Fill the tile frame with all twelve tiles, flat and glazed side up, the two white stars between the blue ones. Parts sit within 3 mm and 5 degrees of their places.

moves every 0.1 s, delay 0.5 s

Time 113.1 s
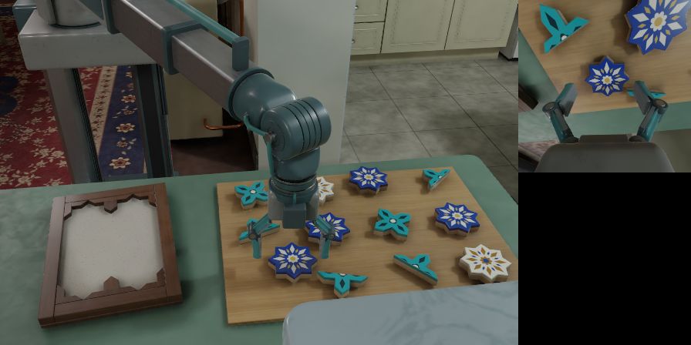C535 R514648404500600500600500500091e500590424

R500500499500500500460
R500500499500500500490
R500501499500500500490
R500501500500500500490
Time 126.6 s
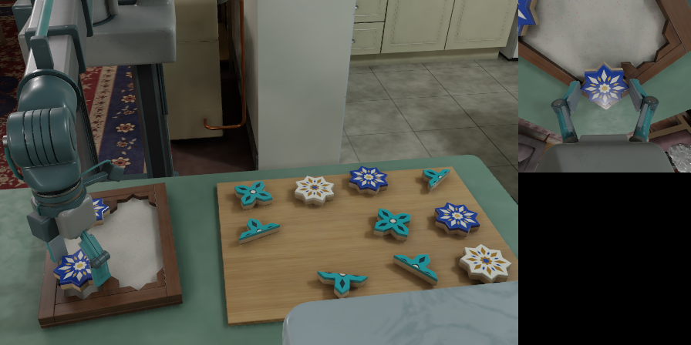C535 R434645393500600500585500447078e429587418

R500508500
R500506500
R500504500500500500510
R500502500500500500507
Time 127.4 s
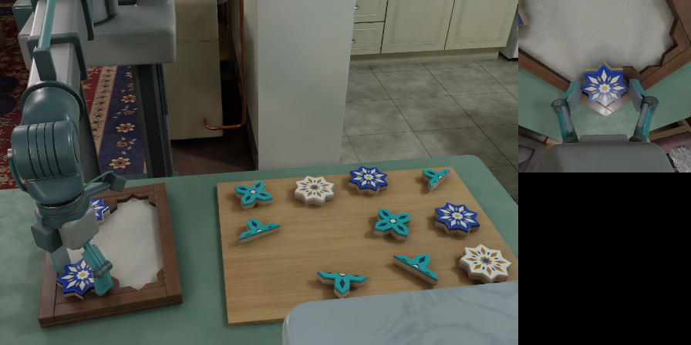C535 R434649393500600500585500447079e429591417

R500493500
R502486501
R513479507
R527478514500500500506
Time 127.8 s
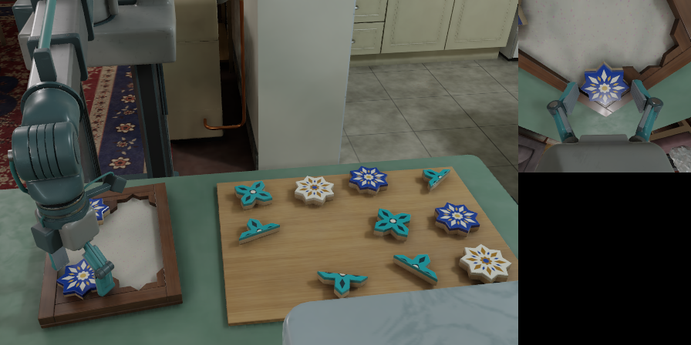C535 R434649393500600500585500447085e429591417

R543482523
R554488529
R561494532
R564497533
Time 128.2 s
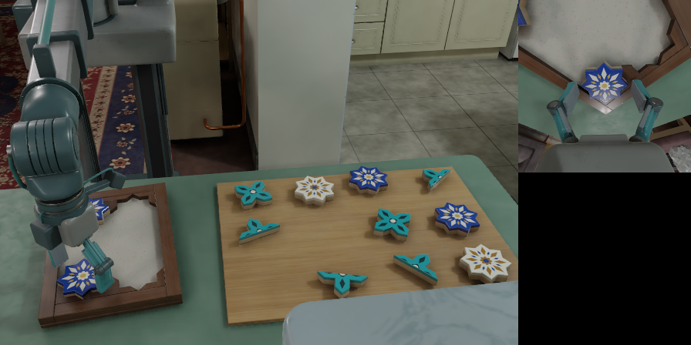C535 R435646394500600500585500447085e429588418

R565499534
R565500534
R565500535
R565500535
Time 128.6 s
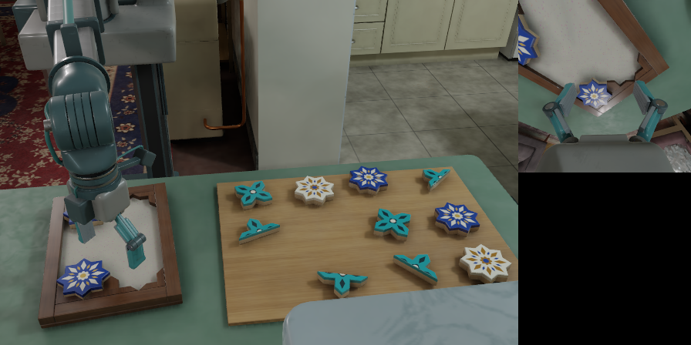C535 R453641403500600500585501447091e442584426

R565500535
R565500534
R566500534
R566500534
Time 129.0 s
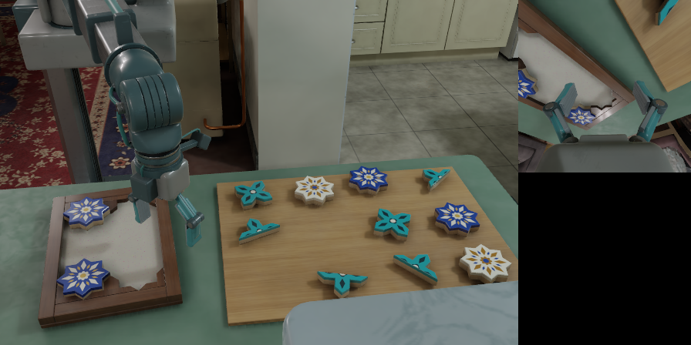C535 R470641413499600500585501447091e460583435

R566500534
R565500534
R565500535
R565500535
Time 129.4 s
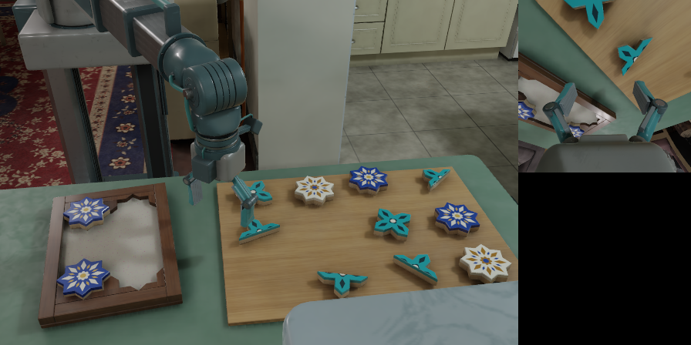C535 R491641424499600500585501447091e477583445

R565500535
R565500534
R565501534
R565503534
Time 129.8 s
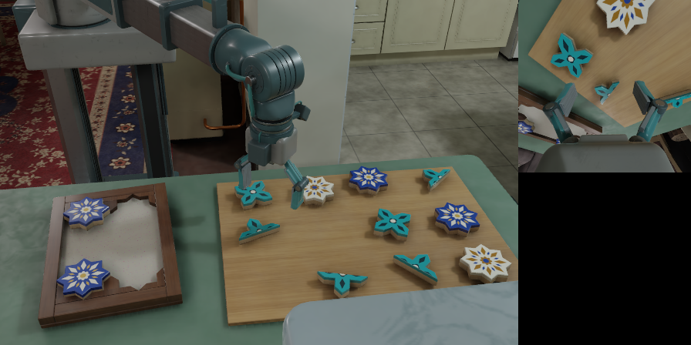C535 R511641435499600500585501447091e495583454

R561505532
R555507529
R544507523
R532507517
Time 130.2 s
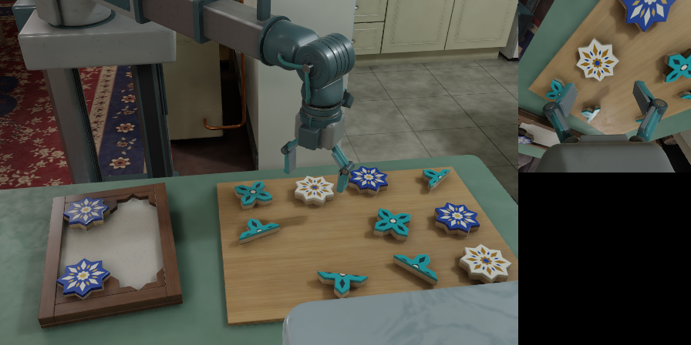C535 R531641447499600500585501447091e513584463

R519505510
hold
hold
hold
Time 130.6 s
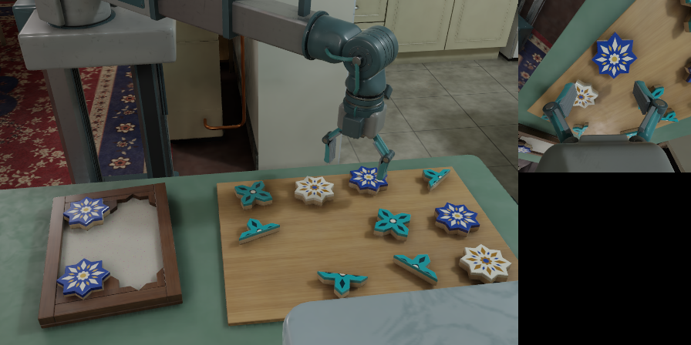C535 R550643457499600500585501447091e529585471

hold
R500507501500501500500
R500514502
R500519502
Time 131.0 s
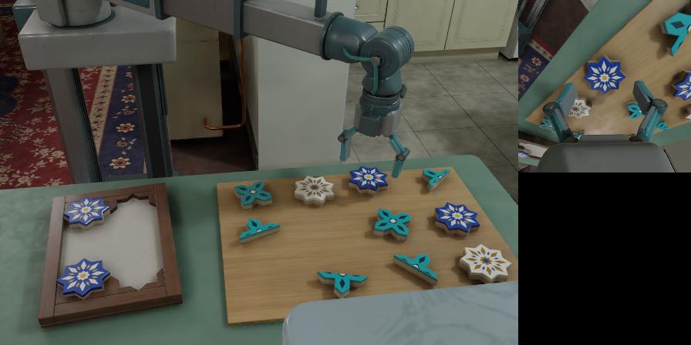C535 R554644459500600500585500447091e533586473

R501519502
R501515501
R500510500500500500460
R500505499500500500460
R499501499500500500460
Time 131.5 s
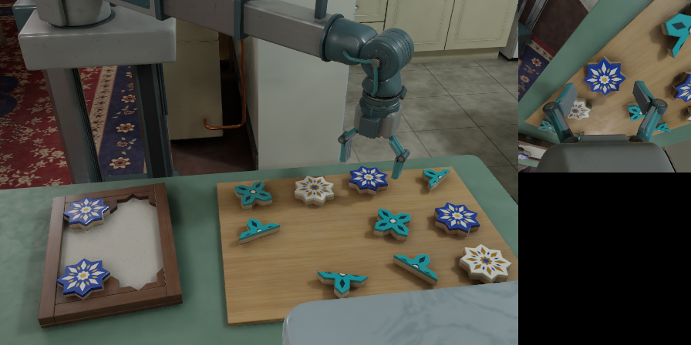C535 R554647459500600500585500447091e533589473

R500500499500500500460
R500500500500500500460
R500500500500500500490
R500500500500500500490
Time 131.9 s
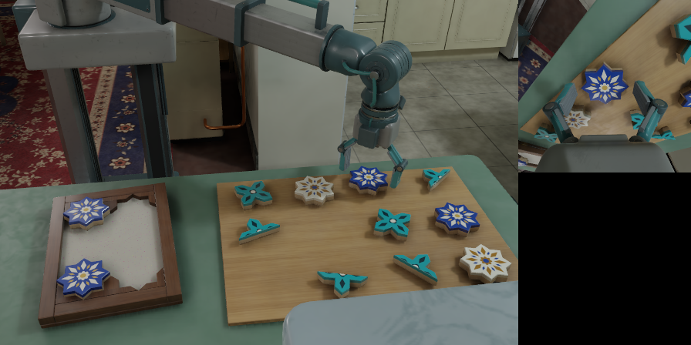C535 R554651460500600500585500447091e534592473

R500500500500500500490
hold
hold
hold
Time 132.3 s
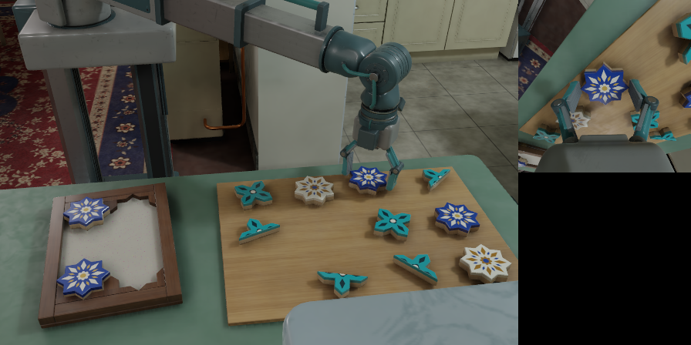C535 R554651459500600500585500447078e533593473

R500493500
R498485500
R490474498
R479468496
R461471493
R445479490
R434489488
R429495487
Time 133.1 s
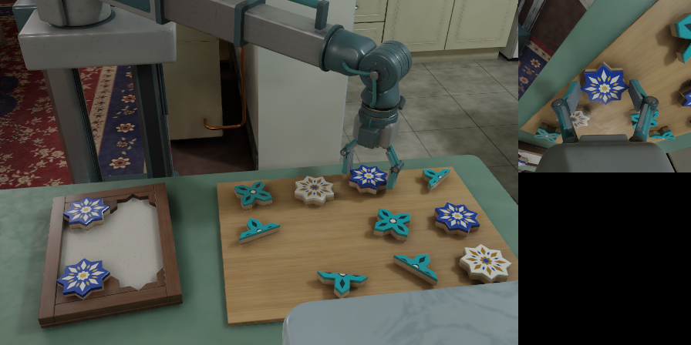C535 R553648459500600500585500447078e533589473

R427498487
R426499487
R427499487
R427499487
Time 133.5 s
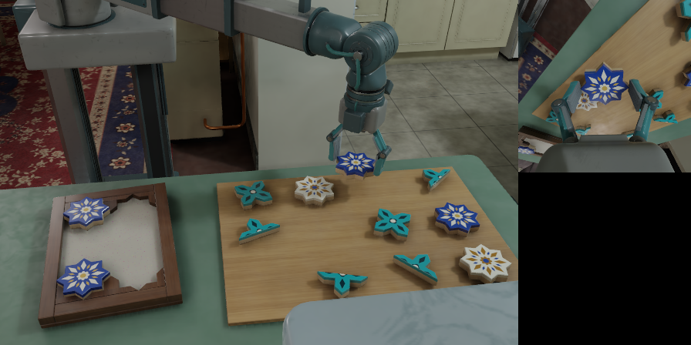C535 R539640456500600500585500447078e519583471

R427499487
R427500487
R427500487
R427500487
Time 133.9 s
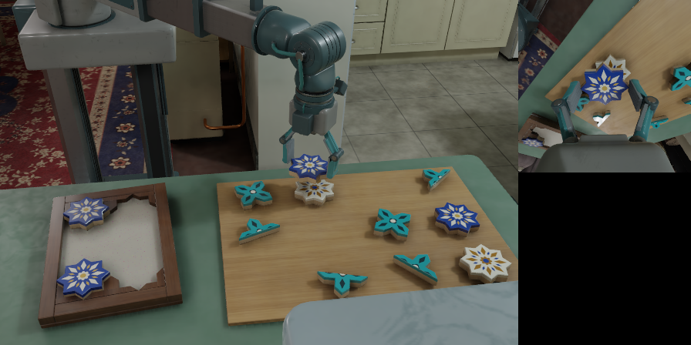C535 R519640452500600500585500447078e498582469

R427500487
R427500487
R427501487
R427502487
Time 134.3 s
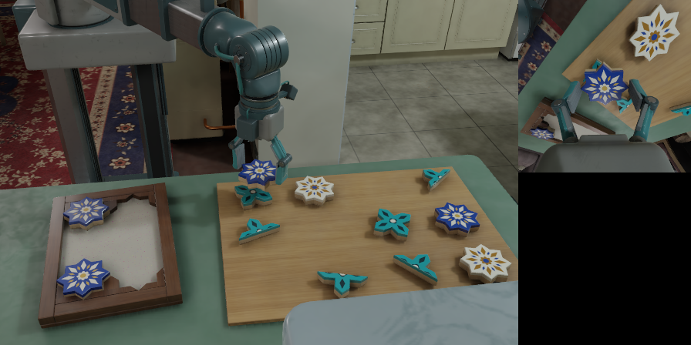C535 R496640447500600500585500447078e477582466

R431505488
R438507489
R451508492
R465508494
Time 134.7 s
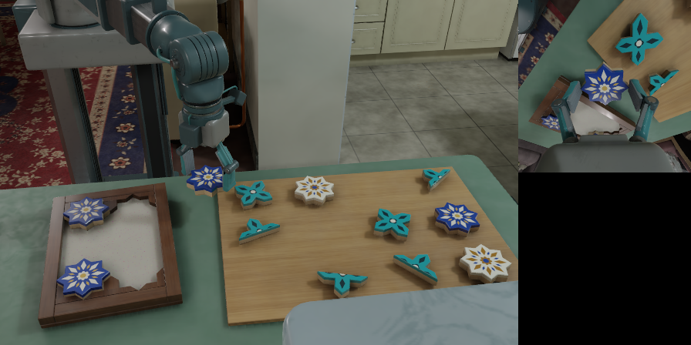C535 R470640442500600500585500447078e457582463

R480505497
R490503498
hold
hold
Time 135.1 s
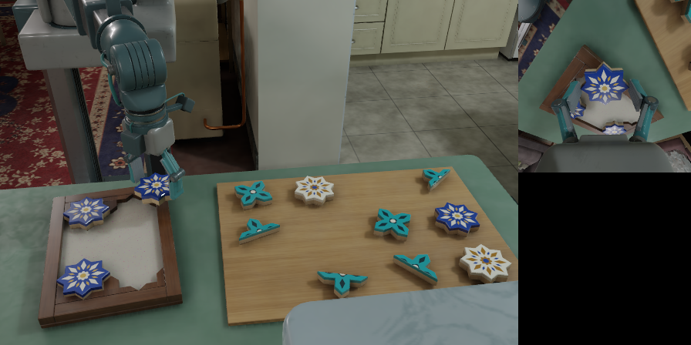C535 R452641438500600500585500447078e440584461

hold
hold
R500501500
R501503500500499500500
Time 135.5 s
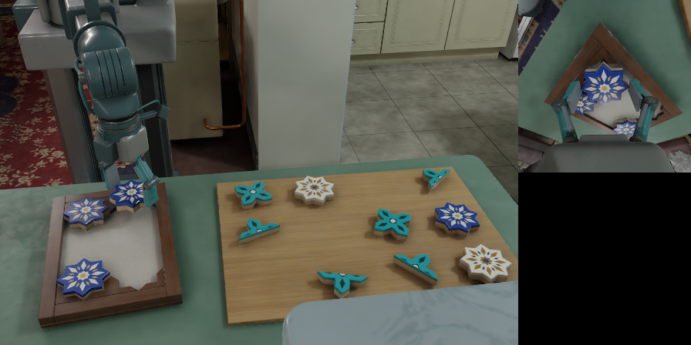C535 R445643437500600500585500447078e436585460

R501505500
R500506500
R500507500
R500507500
R500508500
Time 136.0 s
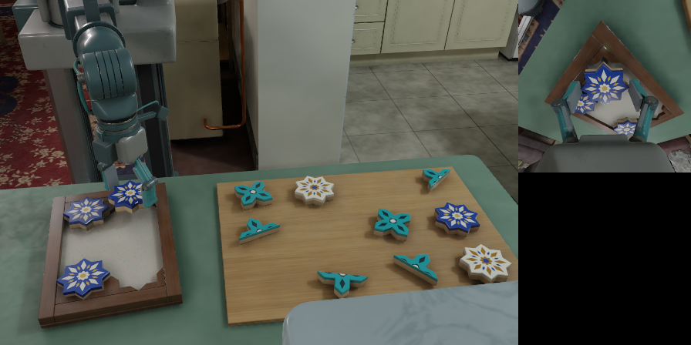C535 R445644437500600500585500447078e436586460

R500508500
R500508500
R500506500
R500504500
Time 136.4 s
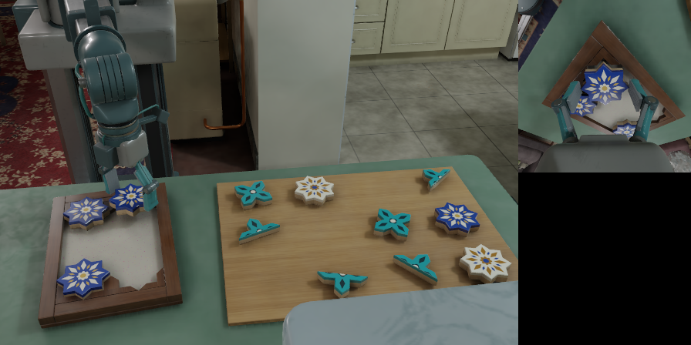C535 R445646437500600500585500447078e436587460

R500503500500500500510
R500502500500500500507
hold
hold
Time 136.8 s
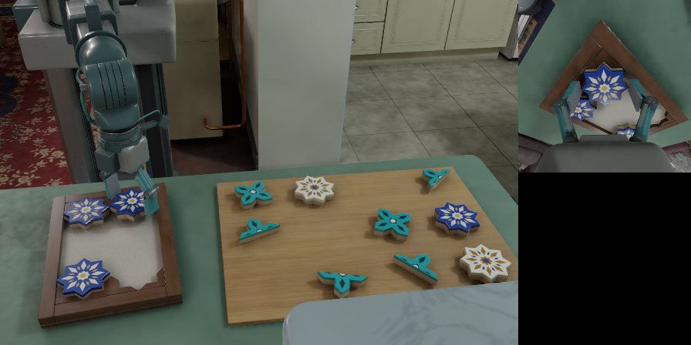C535 R445648437500600500585500447078e436589460

hold
hold
hold
hold
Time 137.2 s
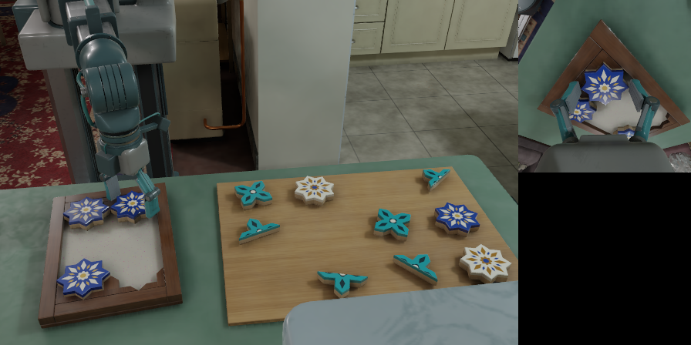C535 R445649437500600500585500447085e436590460

R500492500
R503485500
R517478499
R534477498500501500506
R553482497
R565489496
R572494496
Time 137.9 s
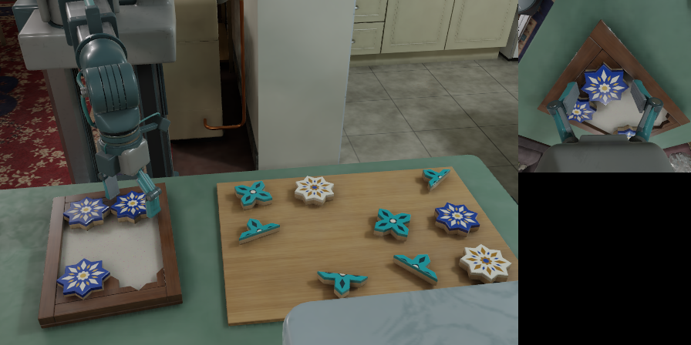C535 R445648437500600500585500447085e436589460

R575498495
R576499495
R577500495500501499500
R577500495
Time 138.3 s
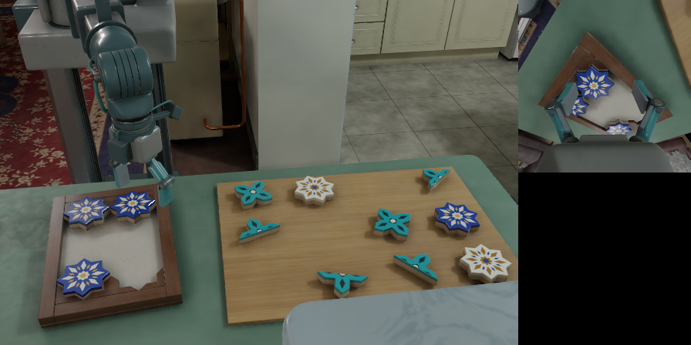C535 R458641437499600500585501447091e448584459

R577500495
R577500495
R577500496
R577500496
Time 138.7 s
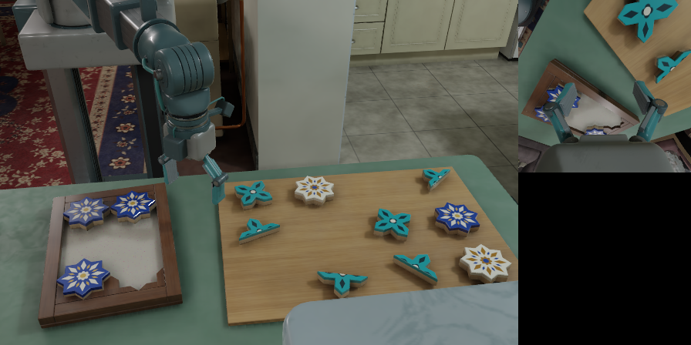C535 R482641435499600500585501447091e469583456

R577500496500501499500
R577500495
R577500495
R577500495
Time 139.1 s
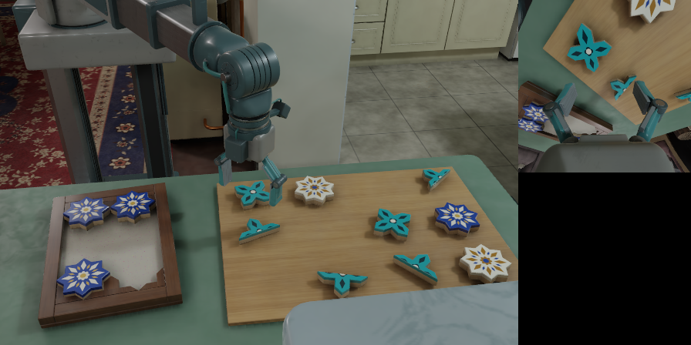C535 R503641434499600500584501446091e491583453

R577500495500501500500
R577500495
R577500495
R577501496
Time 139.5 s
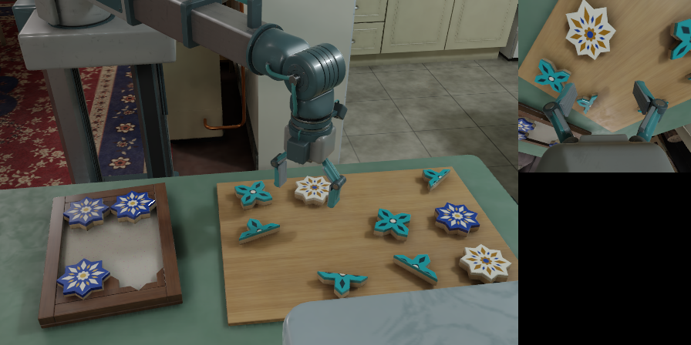C535 R531641433500600500584500445091e513583451

R576502496
R572504496
R566506496
R553507497500501499500
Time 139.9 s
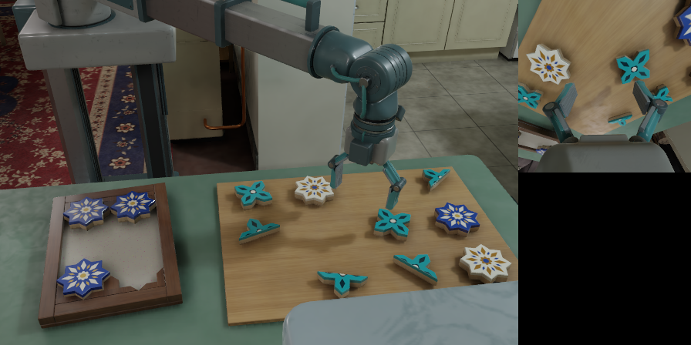C535 R555641432499600500583501444091e536583448

R538507497
R522506499
R511503500
hold
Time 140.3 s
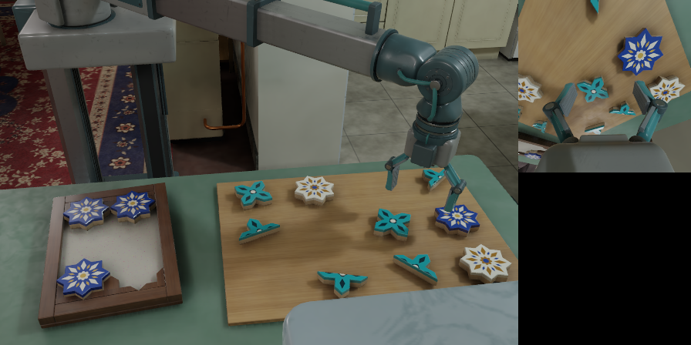C535 R578642431499600500583501444091e558584446

hold
hold
R500508499
R500516498
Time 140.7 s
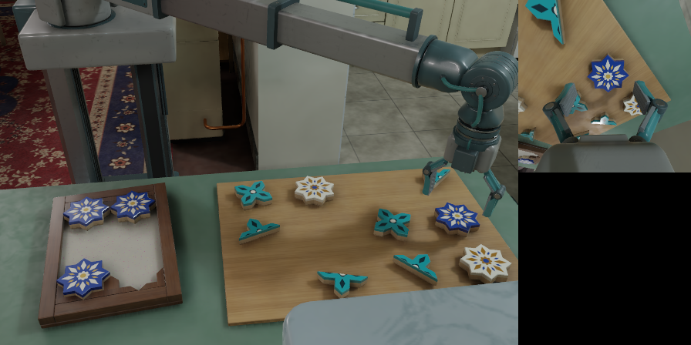C535 R588644431500600500583500444091e567586445

R500521499
R501520499
R501514500
R501509500500500500460
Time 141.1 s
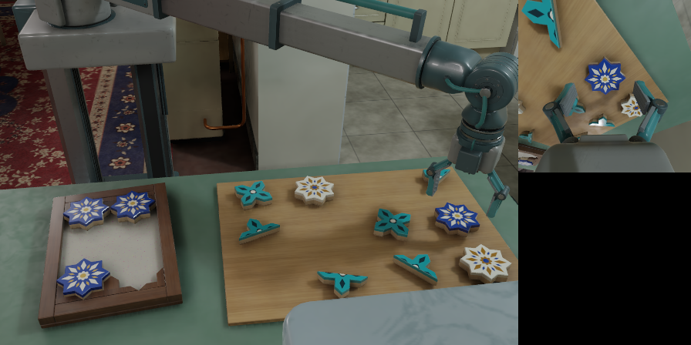C535 R588644431500600500583500444091e567586445

R500505500500500500460
R499503499500500500460
R499501499500500500460
R499501499500500500460
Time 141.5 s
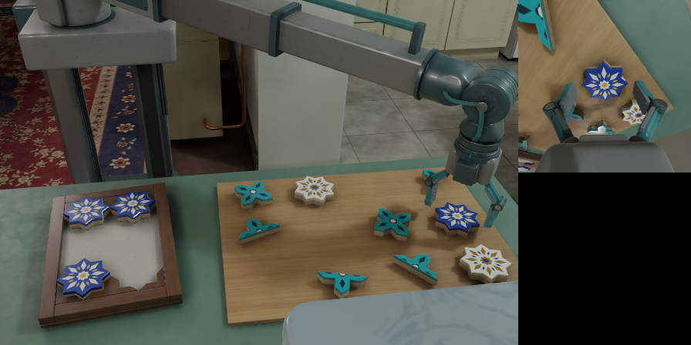C535 R588651431500600500583500444091e568592445

R500501500500500500490
R500501500500500500490
R500501500500500500490
hold
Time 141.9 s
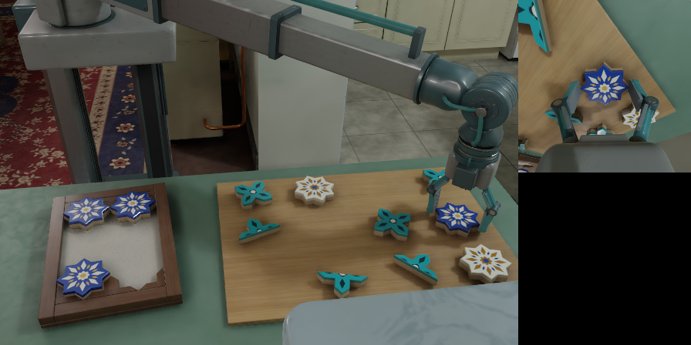C535 R588651431500600500583500444078e568593445

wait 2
R500494500
R498485499
R490473497
R478466495
R460470491
R444479488500499500500
R433489486
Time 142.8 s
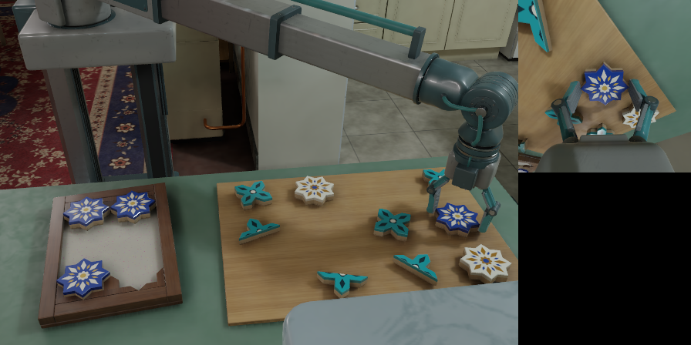C535 R588651430500600500583500444078e567592445

R428494485
R426497485
R426498484
R426499483500499501500
